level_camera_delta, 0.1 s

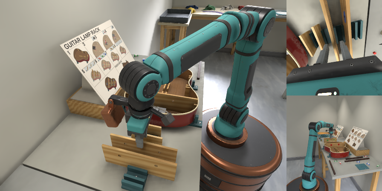R -14 443 355, 0 100 0, -30 0 -95, 34. Camera 549, -1 60 80, 100 2 0

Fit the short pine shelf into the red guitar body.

R500527501500500500500
